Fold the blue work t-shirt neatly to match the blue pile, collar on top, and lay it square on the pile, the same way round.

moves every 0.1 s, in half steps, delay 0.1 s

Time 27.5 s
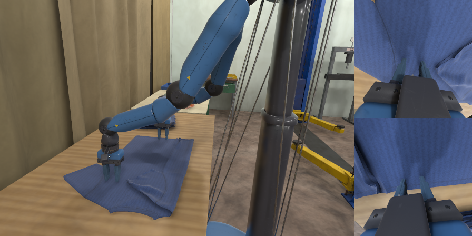C517 R484633574501600500401501513036e554546543 L439633458500600500599500487036e509538440

B514499503
B508500501
hold
hold
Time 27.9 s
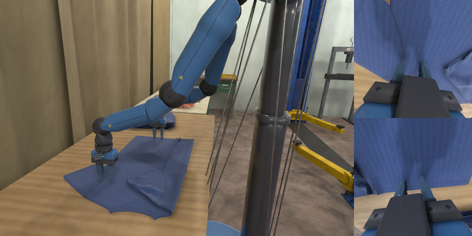C517 R478633575501600500401501512036e547546545 L434634458501600500599499488036e503538441

hold
hold
hold
hold
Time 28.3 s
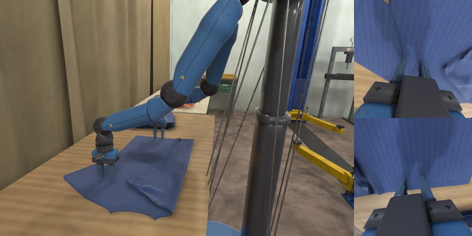C517 R479633574501600501401500512036e547546545 L435633458500600500599500488036e504538441

R494498501 L498498501
R488492504500502500500 L498492501500502500500
R483488506 L497488504
R479488508500502500500 L496488504500502500500
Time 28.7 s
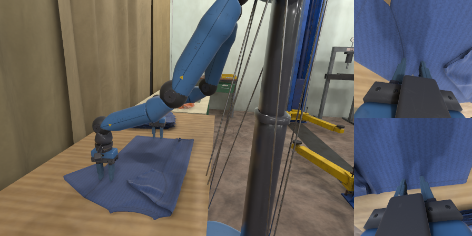C517 R477632575501600501401501513036e546546545 L434632458500600500599500487036e504538441

R477488507500504500500 L494486505500504500500
R475486508 L494486505500504500500
R477486507498502501500 L496488504500504500500
R477486507498504501500 L495488503
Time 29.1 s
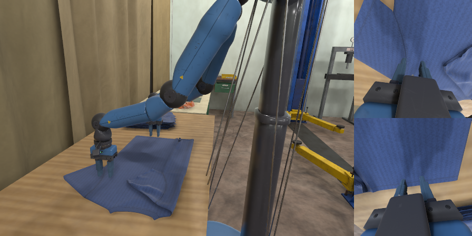C517 R472629577501600500401500515036e542545547 L433629460500600500599500485036e504538442

R483490506 L495488503500502500500
R487492504 L496490502
R492496502
hold
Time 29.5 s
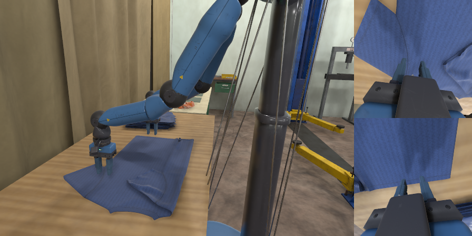C517 R468627578500600500401500517036e538544549 L432627460500600500599500483036e503538442

R500498500 L500500500
hold
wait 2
L500498500
hold
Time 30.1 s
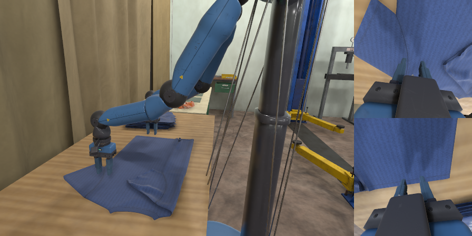C517 R468627578500600500401500517036e537544549 L432627460500600500599500483036e503538442

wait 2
L500498500
hold
Re505512497 Le506512499
Re507520496 Le510522497
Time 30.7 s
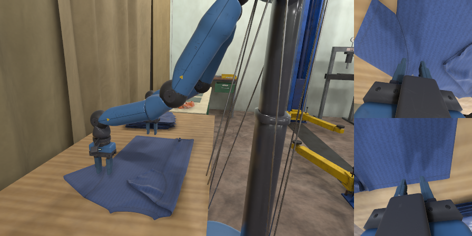C517 R468627578500600500401500517036e537544549 L432627460500600500599500483036e503538442

Re507524496 Le510526497
Re507524496 Le510526497
R500498500e507528496 Le510530497
Re507532496 L500498500e510534497
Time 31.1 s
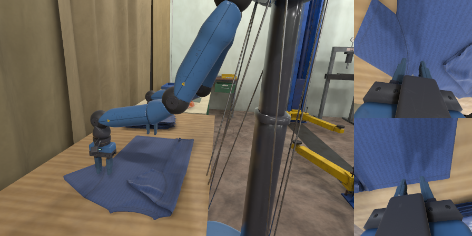C517 R468627578500600500401500517036e539548548 L432627460500600500599500483036e505543441

R500498500e507536496 Le510538497
Re507538496 Le510542497
Re505540497 Le510542497
Re505542497 Le508544498
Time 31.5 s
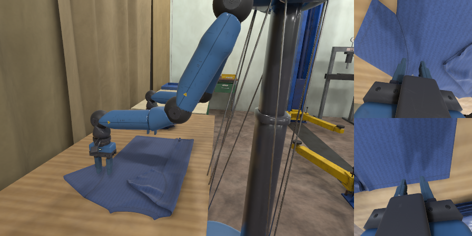C517 R468627578500600500401500517036e540556547 L432627460500600500599500483036e508551441

Re504542498 L500498500e506544499
Re502542499 Le504544500
Re502542499 Le502542499
Re500542500 Le502542499
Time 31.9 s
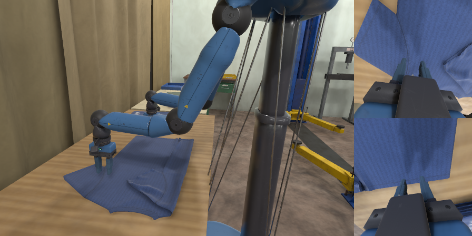C517 R468627578500600500401500517036e541566547 L432627460500600500599500483036e509561440

Re498540501 Le500542500
Re498540501 Le500540500
Re496540502 Le498540501
Re496540502 Le496540502
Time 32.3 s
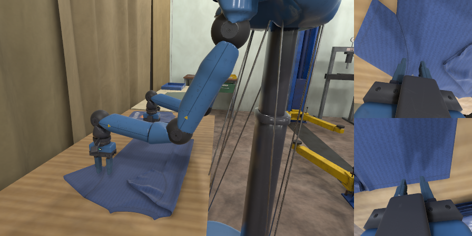C517 R468627578500600500401500517036e541575547 L432627460500600500599500483036e509571440

Re495540503 L500500500e496538502
Re495534503 Le496534502
Re496528502 Le496528502
Re496524502 Le496524502
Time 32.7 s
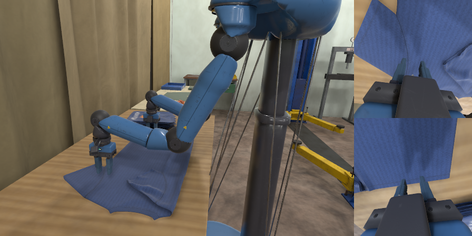C517 R468627578500600500401500517036e540583548 L432627460500600500599500483036e509579441

R500502500e496522502 Le496520502
Re496518502 L500502500e496516502
Le498512501
hold
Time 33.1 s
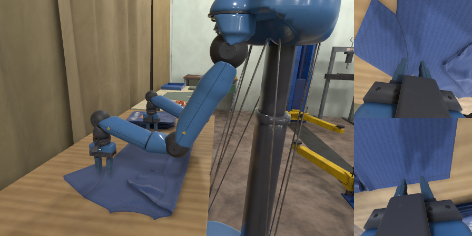C517 R468627578500600500401500517036e539588548 L432627460500600500599500483036e508584441

hold
hold
hold
R492500502 L487500504
R480500505 L471500510
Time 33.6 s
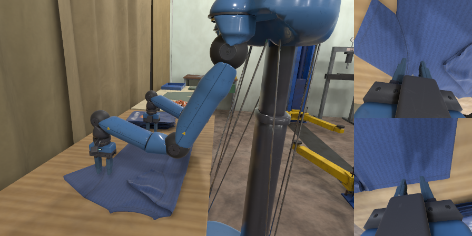C517 R468627578500600500401500517036e539589548 L432627460500600500599500483036e508584441

R468500507 L454500514
R460500509 L441500516
R458502510501502502500 L436502519
R460504509 L440504519
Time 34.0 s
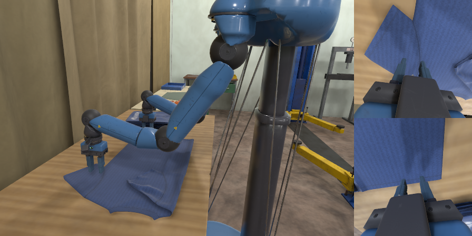C517 R460627580500600500401500517036e533586550 L421627464501600500599499483036e499579443

R464504509 L444504517501502502500
R466506508 L447504515
R470508506 L451508513
R472510507 L454510514
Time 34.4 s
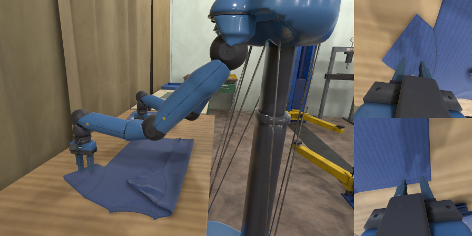C517 R452629582500600500402500518036e526583552 L408629467500600500598500482036e487570447

R476512505 L455512513
R480512505 L461512511
R487510504 L470510508
R490506503 L482506505
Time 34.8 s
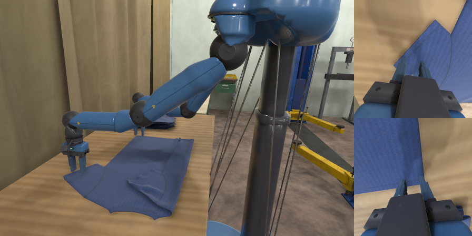C517 R447632583500600500402500517036e522581554 L399632470500600500598500482036e476558450

R496504500 L492502502
L498500501
hold
hold
Le500508500
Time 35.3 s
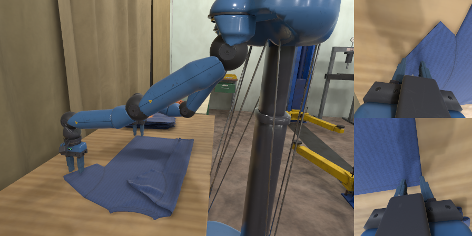C517 R446632583500600500402500518036e520580554 L397632470500600500598500482036e472553451

R502506499e500512500 L500506500e500512500
R502514499e500518500 L500516500e500516500
R500516500e500516500 L500516500e500516500
Le500510500
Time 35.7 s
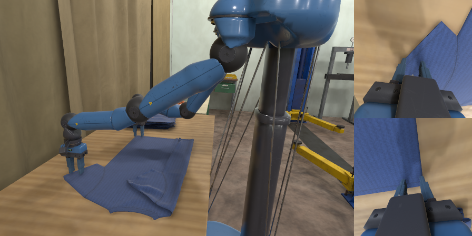C517 R446634583499600500402499518036e521582554 L397634471500600500598500482036e472555451

hold
hold
hold
hold
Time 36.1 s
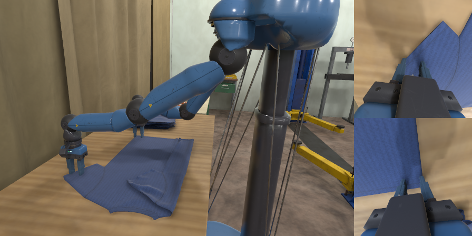C517 R446635583499600500402499518036e520583554 L397635471500600500598500482036e472556451

hold
R500502500 L500502500
L502506499
R502502499 L502506499
L502508499
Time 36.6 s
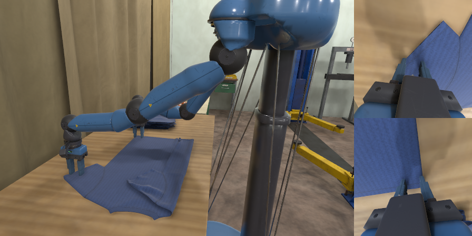C517 R446635583500600500402500518036e520583554 L397635471500600500598500482036e472556451

R500502500
hold
R498504501
hold
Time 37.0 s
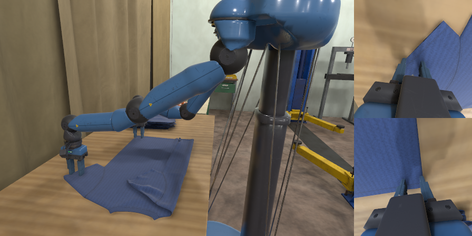C517 R446635583499600500402499517036e521583554 L397636471500600500598501482036e472556451

hold
hold
hold
R500504500500500500494 L502508499499500498494
R502504499
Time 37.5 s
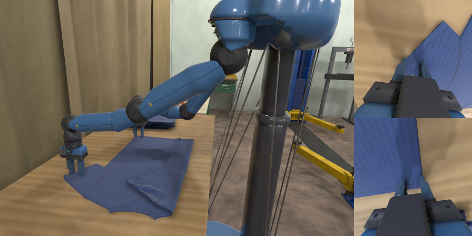C517 R446636583500600500402500518036e520583554 L397636471500600500598500482036e472556451

R504504498500500500490 L506508499500500500490
R504504500500500500490
R504504500500500500497 L508508498499500498497
R504504500 L508508498499500498500
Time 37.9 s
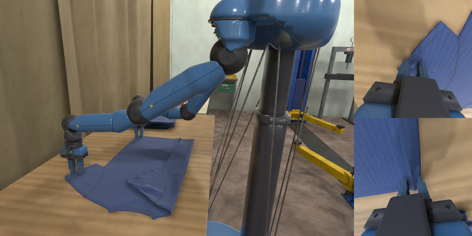C517 R447636583499600500402499518023e521584554 L398636470499600500598501482023e472557451

R504504500500500500496 L508508498500500500495
R506506499 L508510498
R505504497500500500496 L508510498499500498497
R504504498 L508510498
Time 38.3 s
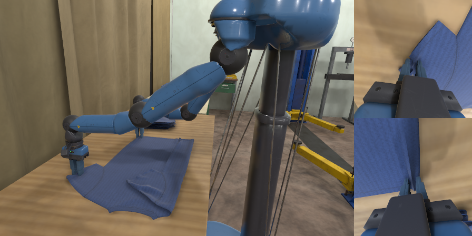C517 R448636583499600500402499518015e522584554 L399636470499600500598501482016e474559450

R504506498499500498496 L508510498499500498495
R504506500 L508510498
R506504499500500500497 L508510498501500497497
L510510497
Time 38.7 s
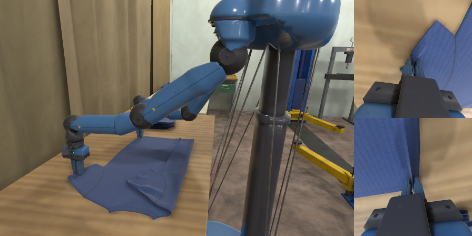C517 R449636583500600500402500518007e522584554 L399636470499600500598501482007e475561450

R506506499500500500497 L510510497499500498497
R506506499 L508510498
R505506497 L508510498
R504504498
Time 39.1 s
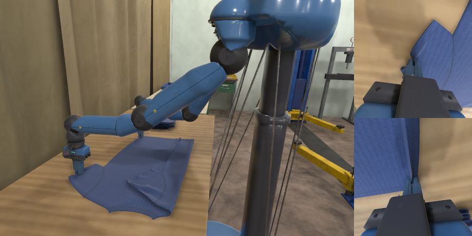C517 R450636583499600500402499518005e524585553 L400636470499600500598501482004e476562450

hold
L504510500
hold
L504510500500500500490
hold
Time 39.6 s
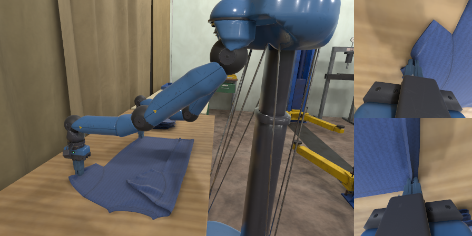C517 R450636583499600500402499518005e524585553 L401636470500600500598500482004e477562450

R502506499
hold
hold
hold
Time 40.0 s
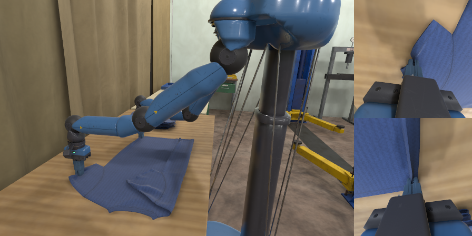C517 R450636583499600500402499518005e524585553 L401636470499600500598501482004e477563449

hold
R500502500499500498500 L504502500
R500498500 L504494500500498500500
R502494499 L503484501501498506500
R502490499499500503500 L504474500503500510500
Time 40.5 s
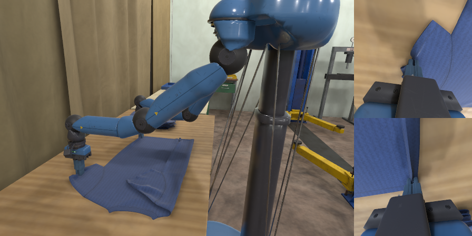C517 R450635583500600500402500518005e524585553 L401635470498600500599502483003e478565449

R504486500500500504500 L508466498502500513500
R504484500501500506500 L510462497504500516500
R506484499501500506500 L514458497503500519500
R508482498501500506500 L521454496503500519500
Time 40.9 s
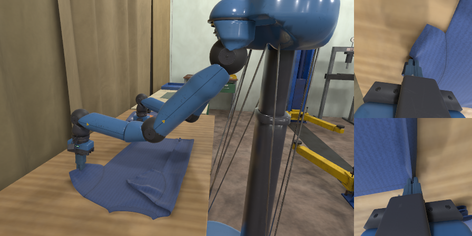C517 R451632582496600500402496518005e526586553 L403627470487599503598513483003e486573447

R508480498501500506500 L527450495504500521500
R511480499502500508500 L535448494505500522500
R514482497502500508500 L541450493504500521500
R516482496502500508500 L547452492504500521500
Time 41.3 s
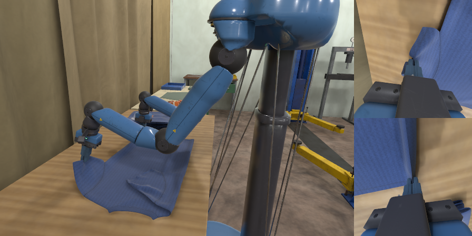C517 R453628582491600501402490517005e529588552 L410616468471596505594529484003e498582445

R517484498502500508500 L551456490504500521500
R519484497502500508500 L555462490503500519500
R521486496502500508500 L560466490502500517500
R521488496502498508500 L562470489503500514500
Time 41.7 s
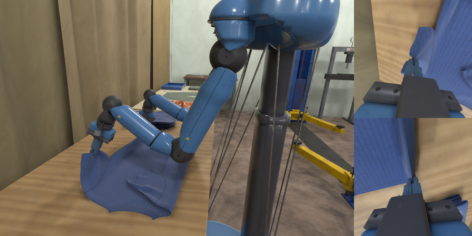C517 R457624581484599503403484517005e535590550 L421606466457590508589543485003e512590441

R522490495502498508500 L566476489502500513500
R523492497502500508500 L568480488502500513500
R523494497500502509500 L570486487501500511500
R525496496500500509500 L570492487502500508500
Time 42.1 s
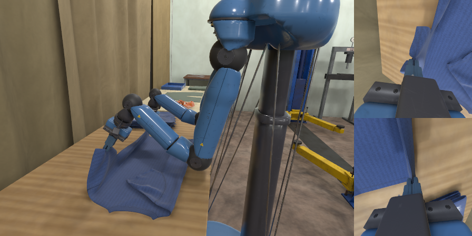C517 R462623581478598504404478517005e542593548 L436601464448585509584552486003e527594437

R524498495502500508500 L571498489501500506500
R524500495502500508500 L572502488500500504500
R525502496502500508500 L572508486501500502500
R525504496502500508500 L570514487
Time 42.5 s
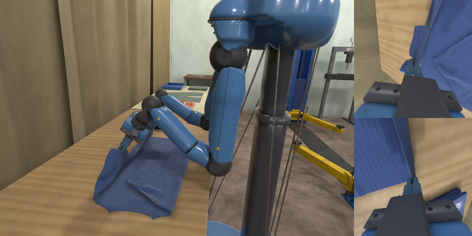C517 R467622579472596505406472516005e549595545 L452601461445583509582556486003e544596431

R523506497502500508500 L568520488
R522506495502500508500 L566524489499500498500
R522508495502500508500 L563528488500500496500
R521510496502500508500 L560532490500500496500
